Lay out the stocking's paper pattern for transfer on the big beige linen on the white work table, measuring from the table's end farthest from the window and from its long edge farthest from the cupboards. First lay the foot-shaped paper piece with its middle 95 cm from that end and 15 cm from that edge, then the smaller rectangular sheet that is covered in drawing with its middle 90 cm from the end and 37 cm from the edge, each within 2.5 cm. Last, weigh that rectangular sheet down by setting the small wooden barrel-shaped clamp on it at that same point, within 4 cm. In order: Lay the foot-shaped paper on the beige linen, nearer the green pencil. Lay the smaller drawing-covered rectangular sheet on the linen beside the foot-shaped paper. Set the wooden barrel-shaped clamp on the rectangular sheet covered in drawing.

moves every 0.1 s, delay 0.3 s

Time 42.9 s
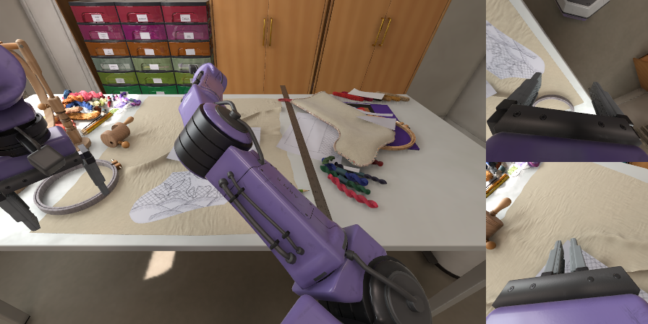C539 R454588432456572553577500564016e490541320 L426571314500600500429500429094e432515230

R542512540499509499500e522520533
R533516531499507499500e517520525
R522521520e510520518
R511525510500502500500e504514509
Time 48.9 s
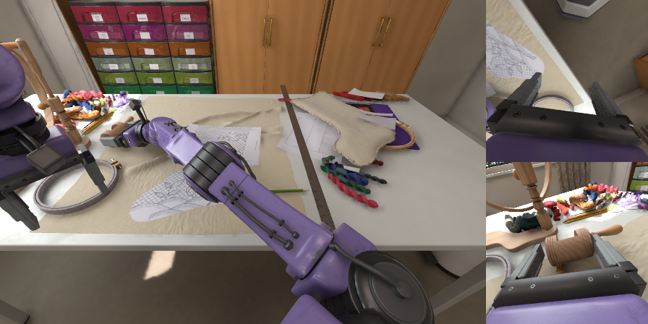C539 R391596413409524534535500594080e488563327 L426570314500600500429500429094e432515230

R500499499500500500490
R500500500500500500490
hold
hold
hold
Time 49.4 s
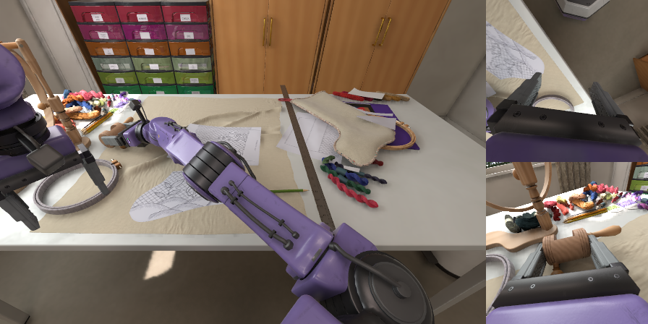C539 R391596413409524534535500594080e487562327 L426570314500600500429500429094e432515230

R501487500
R502474499
R506461498
R509459496e499469489
R509470497e499477491
hold
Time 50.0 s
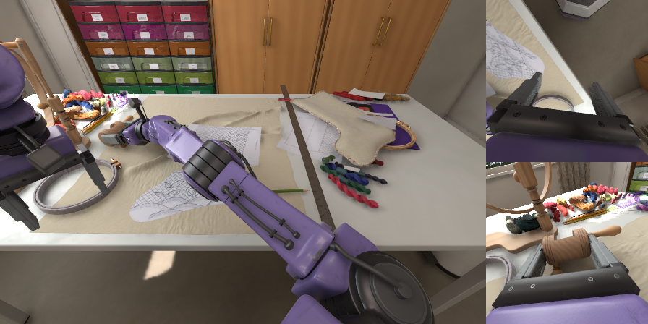C539 R392590413409524534535500594080e488558326 L426570314500600500429500429094e432515230

hold
R500499500
hold
hold
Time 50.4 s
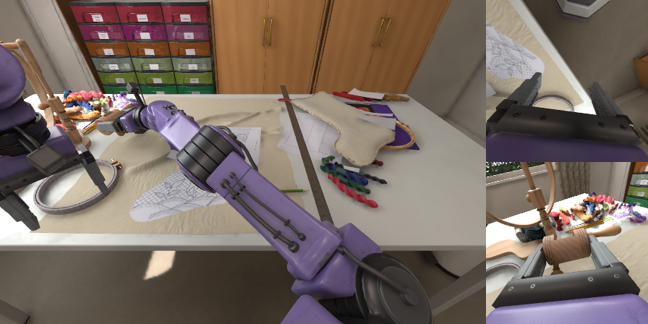C539 R394582412409524534535500594080e487552324 L426570314500600500429500429094e432515230

hold
hold
R522500499500503500500
R546500497500506500500
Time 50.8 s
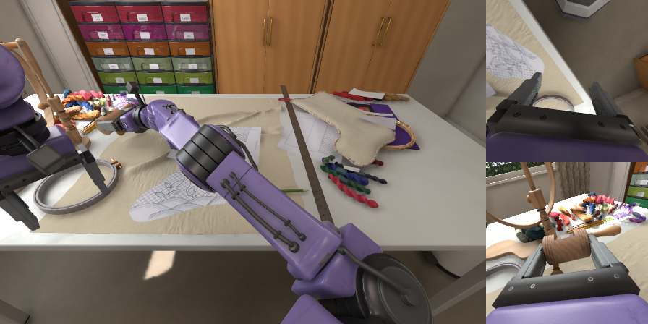C539 R394582412409524534535500594080e487552324 L426570314500600500429500429094e432515230

R565499495500509500500e516442480
R570499493500509500500e526444485
R569501493500509500500
R569502494500509500500
R569502494500509500500
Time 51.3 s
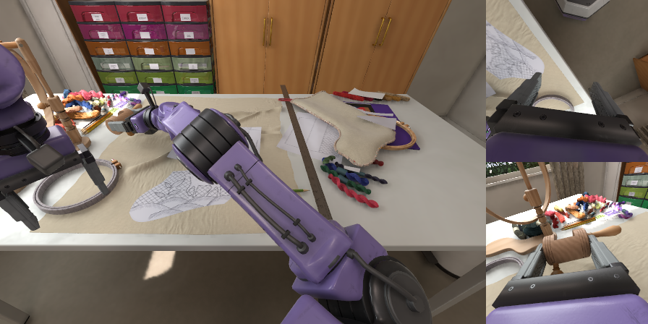C539 R408582412412524541542500591080e492536318 L426570314500600500429500429094e432515230

R569501494500509500500e521471487
R569501494500509500500e520475487
R570501494500509500500e520478488
R570501494500510500500e522480490
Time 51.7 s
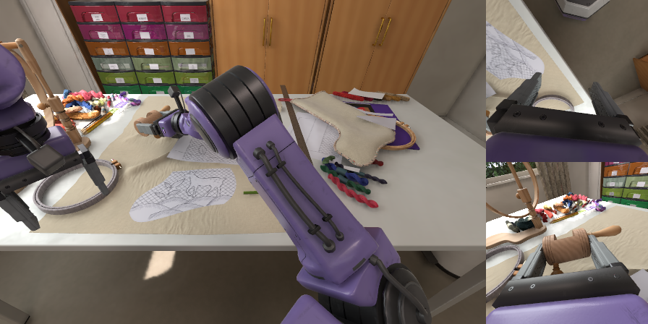C539 R432583409417524550551500586080e500524314 L426571314500600500429500429094e432515230

R570501495500510500500e522481491
R567502495500509500500e522484494
R562505495500508500500e520488497
R548512496500506500500
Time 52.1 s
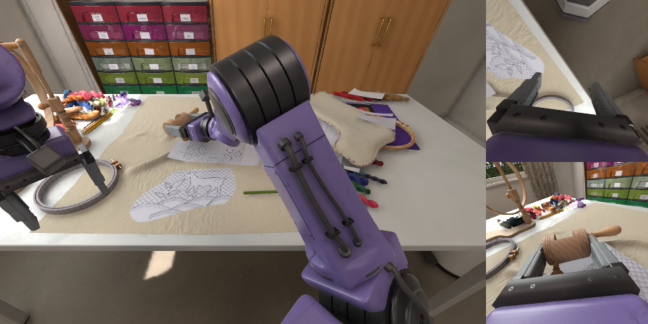C539 R455583407423524559561500580080e507516310 L426571314500600500429500429094e432515230

R532520498500505500500
R516525499
R507526500
R502521500
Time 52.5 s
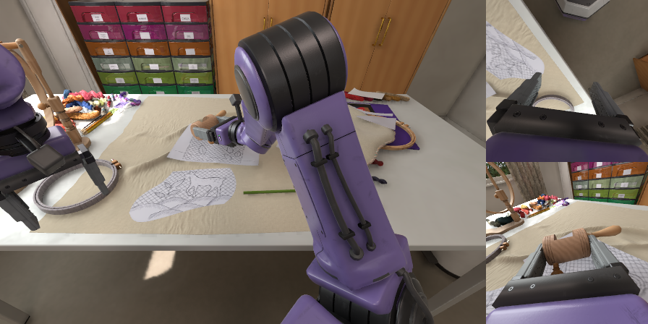C539 R474586406428524565567500574080e513514310 L426570314500600500429500429094e432515230

R501516500
R500509499
hold
hold
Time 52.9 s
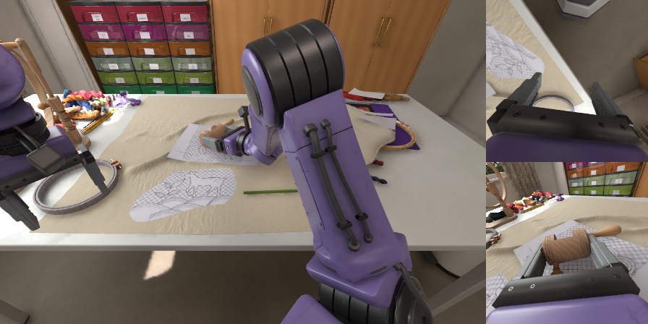C539 R477594406430524567569500573080e513516315 L426570314500600500429500429094e432515230

hold
R500500500500500500514
hold
hold
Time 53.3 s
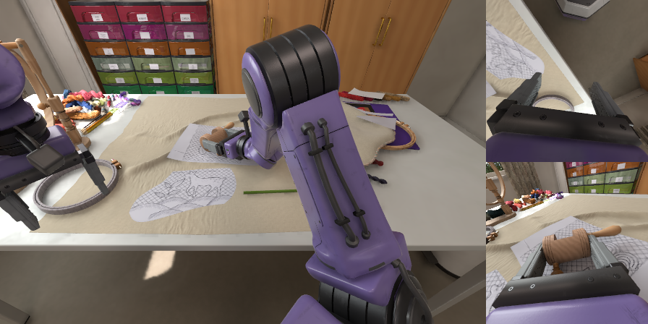C539 R477596406430524567569500573080e513517316 L426570314500600500429500429094e432515230

hold
R501499499
R507493493e501494492
R514486486e505488485
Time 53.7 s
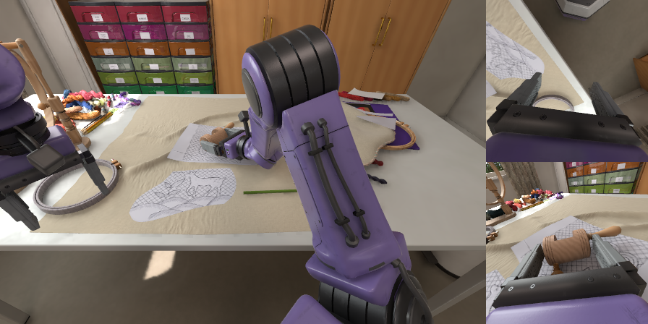C539 R477596406429524567569500573094e513517316 L426570314500600500429500429094e432515230

R518477482e508483478
R518470483e510481473
R512459489e509480466
R507449494e508481461
